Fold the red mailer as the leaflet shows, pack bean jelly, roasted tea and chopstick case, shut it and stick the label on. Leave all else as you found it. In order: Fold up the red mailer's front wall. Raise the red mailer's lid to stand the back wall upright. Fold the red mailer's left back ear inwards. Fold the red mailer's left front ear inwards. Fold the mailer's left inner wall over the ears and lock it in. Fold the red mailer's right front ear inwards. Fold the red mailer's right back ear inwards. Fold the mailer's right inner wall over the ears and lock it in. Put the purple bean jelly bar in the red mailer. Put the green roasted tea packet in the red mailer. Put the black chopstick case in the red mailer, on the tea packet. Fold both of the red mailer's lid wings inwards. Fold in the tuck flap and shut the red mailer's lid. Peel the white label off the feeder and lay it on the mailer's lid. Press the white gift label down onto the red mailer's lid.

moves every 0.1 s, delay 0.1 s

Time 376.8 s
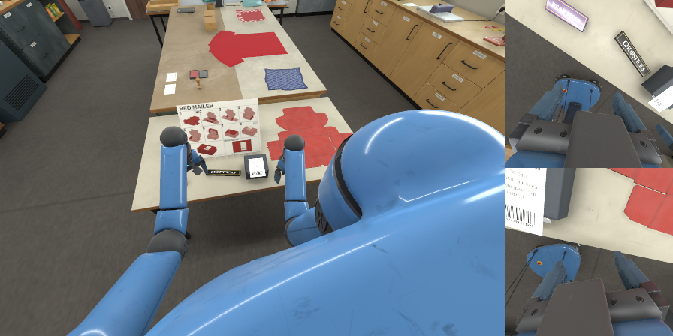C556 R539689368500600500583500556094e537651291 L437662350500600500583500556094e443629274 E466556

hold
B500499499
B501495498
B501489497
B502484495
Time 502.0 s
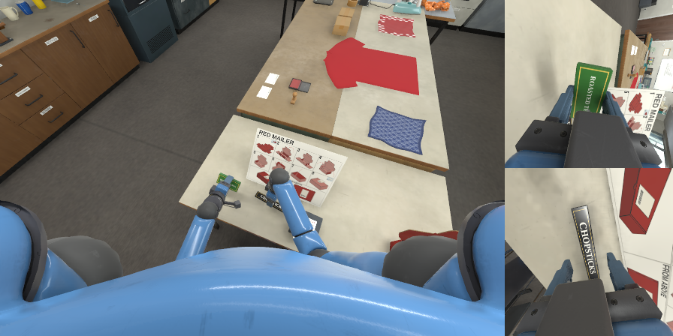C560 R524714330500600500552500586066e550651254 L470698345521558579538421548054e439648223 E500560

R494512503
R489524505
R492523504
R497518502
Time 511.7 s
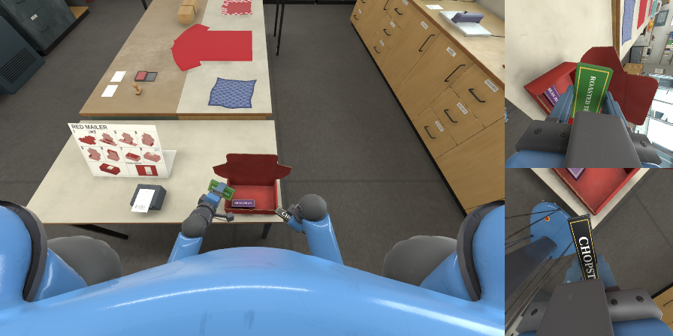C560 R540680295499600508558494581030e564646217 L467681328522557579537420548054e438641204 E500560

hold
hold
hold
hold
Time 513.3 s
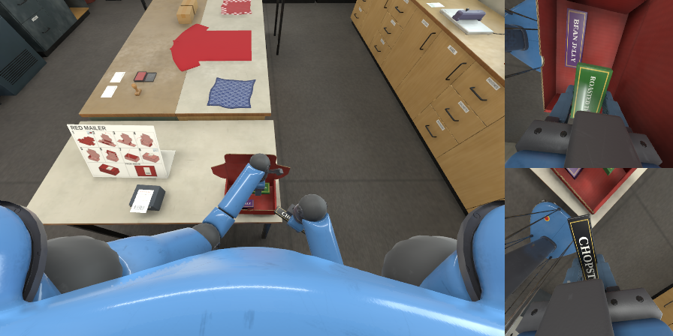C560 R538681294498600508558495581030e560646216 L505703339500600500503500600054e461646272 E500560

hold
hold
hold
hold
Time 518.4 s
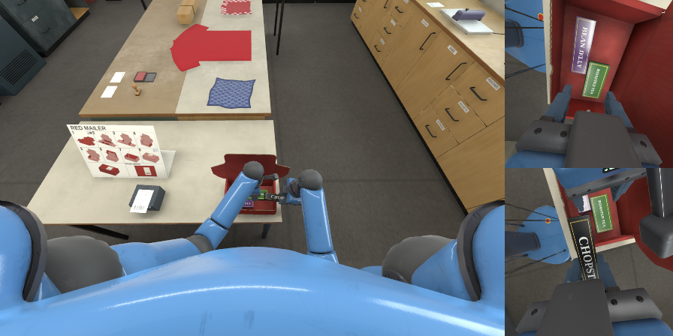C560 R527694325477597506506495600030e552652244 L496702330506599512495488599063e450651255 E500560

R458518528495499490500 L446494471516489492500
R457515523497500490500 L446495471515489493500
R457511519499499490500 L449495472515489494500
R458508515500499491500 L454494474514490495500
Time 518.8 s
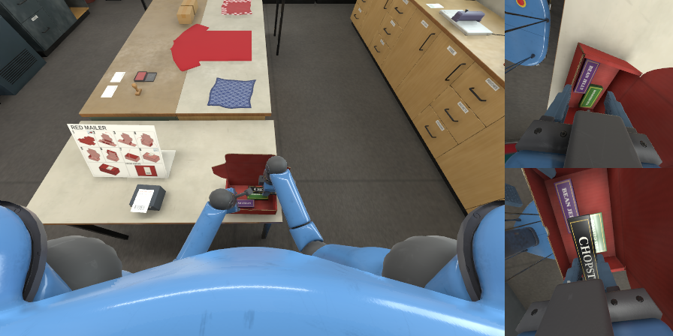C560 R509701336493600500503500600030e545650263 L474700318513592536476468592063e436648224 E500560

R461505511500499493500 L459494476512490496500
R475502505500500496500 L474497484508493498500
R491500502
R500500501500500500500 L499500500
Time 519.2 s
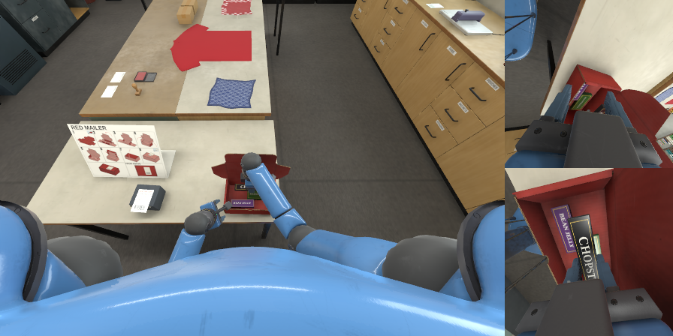C560 R497702340500600500503500600030e538647271 L462698312513587548466458584063e434642207 E500560

L500500501
R501500500 L500500500500500500500
hold
hold
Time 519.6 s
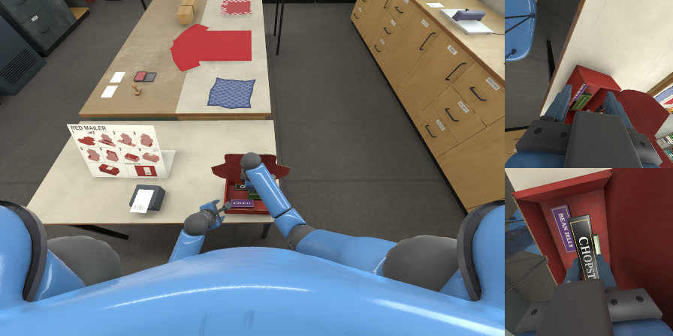C560 R497702339500600500502500600030e538647271 L462698311513587548466458584063e434642206 E500560

hold
R499499500 L500500500
hold
hold
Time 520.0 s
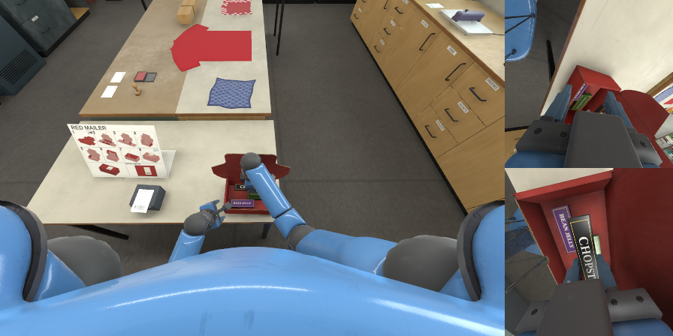C560 R497702339500600500502500600030e538647271 L462698312513587548466458584063e434642206 E500560

hold
hold
R498518500
R496536501
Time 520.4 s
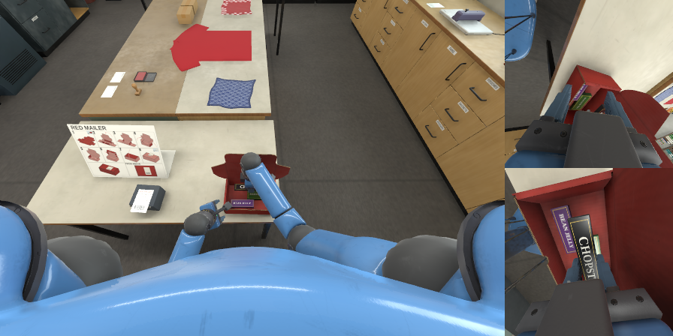C560 R497706340500600500502500600030e537647271 L462698312513587548466458584063e434642206 E500560

R496539502
R497535502
R498527501
R500518500501500500511
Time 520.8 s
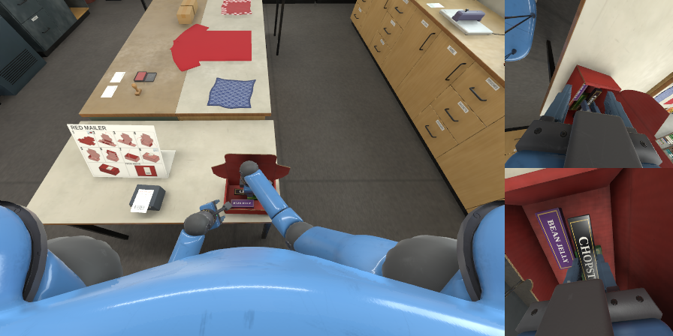C560 R495721340501600500502500600030e536646273 L462698311513587548466458584063e434642206 E500560

R500508499
hold
hold
hold
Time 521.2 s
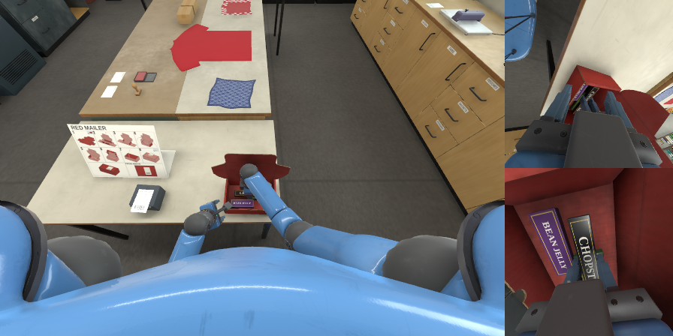C560 R495723340501600500502500600041e536646274 L462698312513587548466458584063e434642206 E500560

hold
hold
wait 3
R501500501
hold
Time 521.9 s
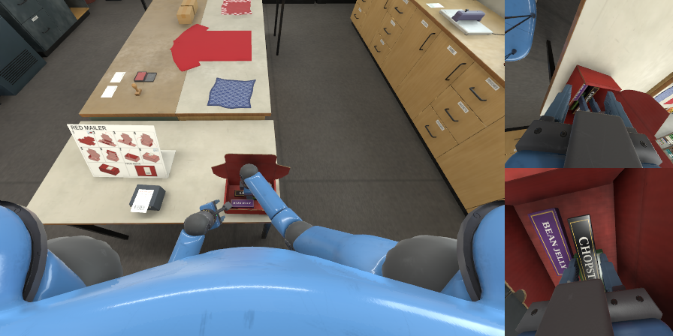C560 R495723340501600500502500600041e536646274 L462698312513587548466458584063e434642206 E500560

hold
hold
R500482499 L497497507502515505500
R500465497 L495494515504530511500
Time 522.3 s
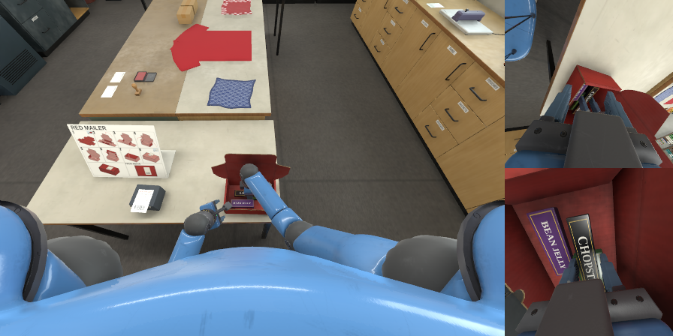C560 R496720340501600501502499600041e536646273 L461698313515586548476456586063e436642206 E500560

R500458493 L494492519505535513500
R502457489499500500494 L493492519505537513472
R517462488497501500500 L492492519506538513500
R534468490495502501500 L492492519506539513500
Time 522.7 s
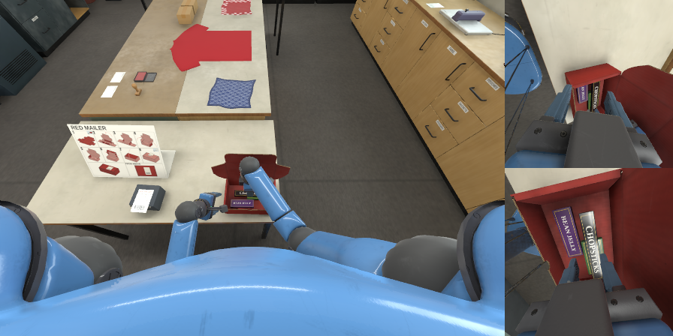C560 R499702336500600499503501600041e539648268 L458694321524586545533450580057e445646215 E500560

R546475493496503503500 L493492519506539513500
R552480497498503505500 L494493519507539513500
R553482501500503507500 L493493518507539513500
R552483506502503508500 L492493518507539512500
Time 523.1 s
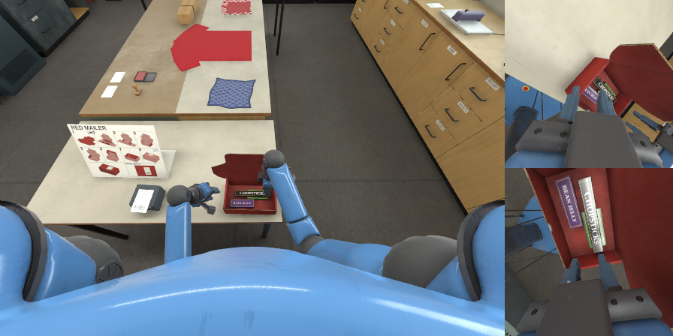C560 R520692335492600497507504600035e547650262 L455691330531588537580455539035e447650229 E500560

R551485509503503508500 L491492518507539511500
R549486512503503508500 L491492518507539511500
R546487516503502508500 L491493518508538510500
R541487522502501508500 L492493517508538509500
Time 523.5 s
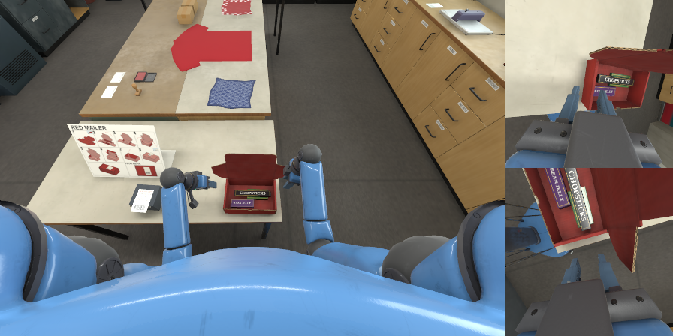C560 R542686341478598502511500599035e553650262 L451688338536589527593468480035e445652245 E500560

R528487530502500507500 L492493517507537509500
R515488535502498506500 L492493517506536509500
R506492524 L492493516506536508500
R501497508500500501500 L492493515506535507500
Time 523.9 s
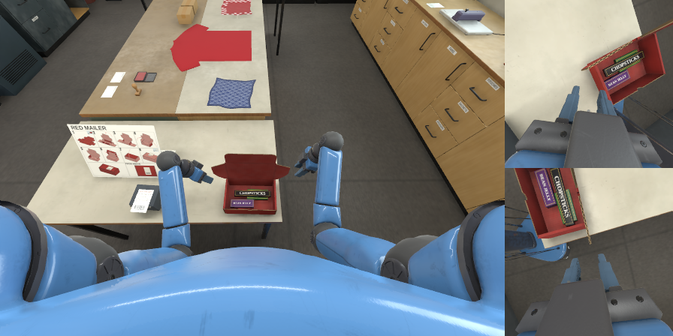C560 R550681353469595504509499600035e556647274 L447685345536592515570484430035e441651260 E500560

L492493514507534507500
L493493514507532507500
L494493513506531506500
L495494512505528505500
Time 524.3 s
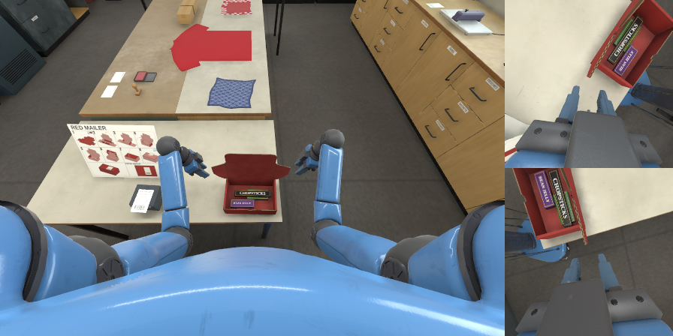C560 R550681353469595504510499600035e557647275 L444682352532594506527497404035e440648273 E500560

L496497508503517503500
L499499504501506501500
R500500500
L500499499
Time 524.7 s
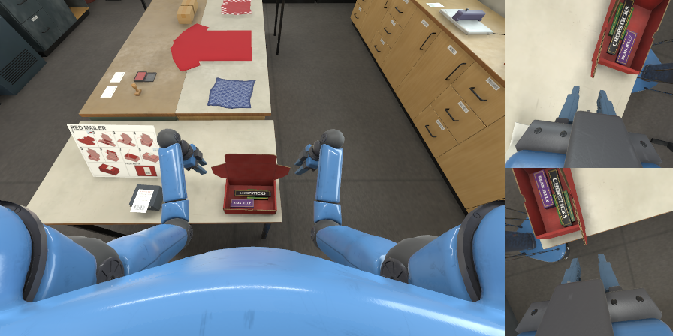C560 R550681353469595504510499600035e557647275 L443681354531595504512500401035e439647275 E500560

hold
hold
R490503500499500500500 L509503499499499500500
R480506500497500500486 L519506498498498500486
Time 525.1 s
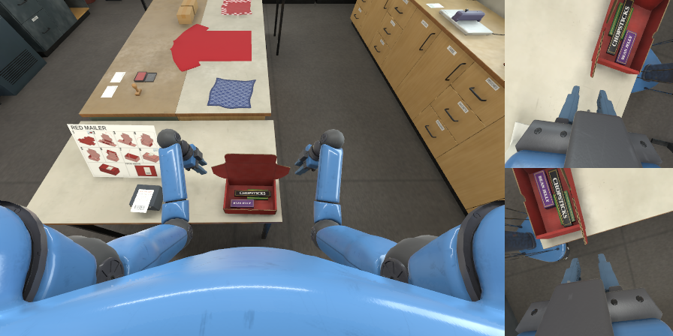C560 R548681353469595503510500600035e556647275 L445681354531595503513500401035e440647276 E500560

R477506500 L523506498498498500500
R476504501499500500500 L523505500498498500500
R476504501 L523504501
R478503501500500500470 L522503502500500500477
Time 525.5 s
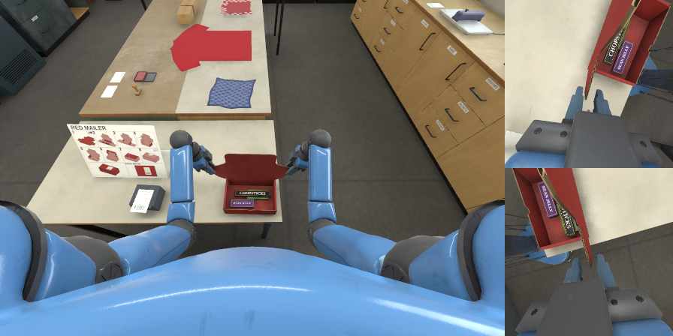C560 R538684354469595501510502600021e553647275 L455684354530595502515497401021e443647275 E500560

R487502501 L514502502
hold
hold
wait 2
R497501499500503500500 L504501499500497499500
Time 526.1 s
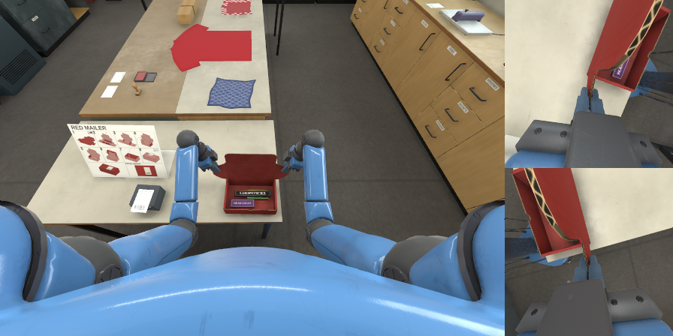C560 R535684354470595501510502599006e553647276 L458684354530595502515497401006e444647276 E500560

R495501493500519500500 L506501493501481499500
R493501487501536500500 L508501487502465500500
R490501484503544500500 L511501484503458499500
R488502484504546500500 L512502485504456499500
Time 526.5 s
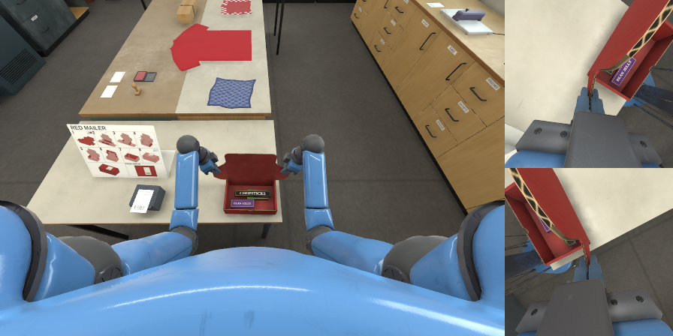C560 R534684350473595513546501589006e552650263 L459684350526595514551499414006e445650262 E500560

R487502486504545501500 L513503487505457498500
R486503488505544502500 L514503488506457498500
R485504490506544503500 L514504490507458496500
R486505490508541504500 L513505490509462495500
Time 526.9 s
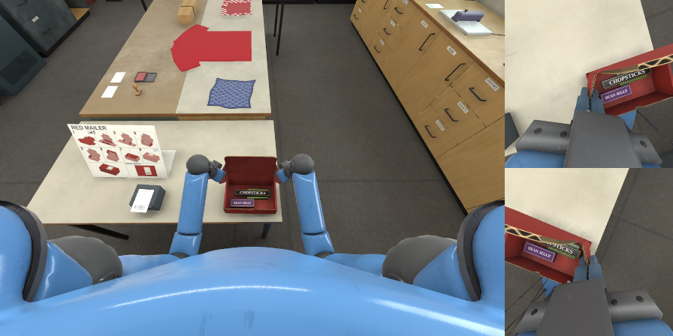C560 R529685345489593535593497537006e552652248 L464685345511593536594503465006e444652246 E500560

R489508487513532505500 L509510487514472495500
R493513483519522504500 L505515483520482496500
R497518480525511503500 L501519480525491497500
R499520480528504501500 L499521481527497498500
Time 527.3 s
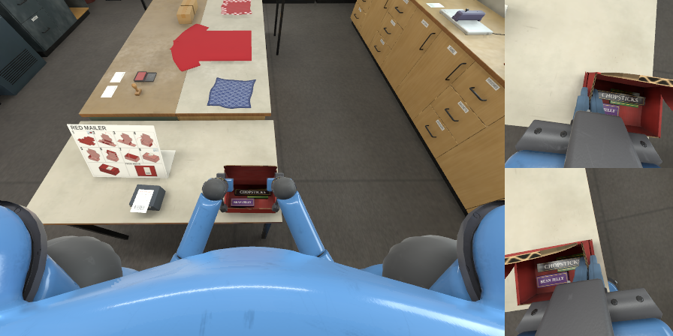C560 R525689338504581559600500494006e561650230 L468689339499579561600499503006e435649226 E500560

R500518485524501500500 L499519485523500498500
R500515490518499501500 L499515490517500498500
R500513493515499501500 L499513493514500499500
R501513493515500500500 L499513493514500499500
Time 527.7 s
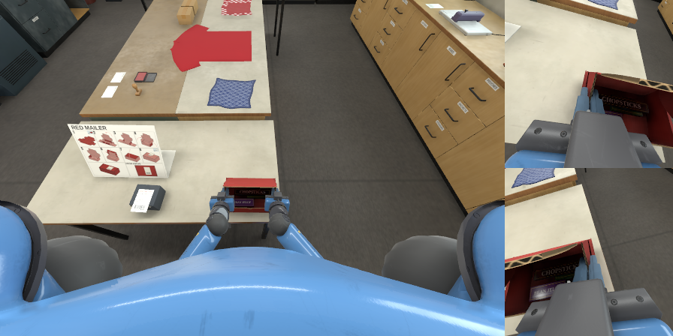C560 R524696332504556583600503494006e572646223 L468696333500554584600497502006e426645218 E500560

R501513492515500500500 L499513492514500499500
R501513493514500500500 L499513493513499499500
R501514494514501500500 L499513494513499499500
R501513495514501501500 L500512495513500499500
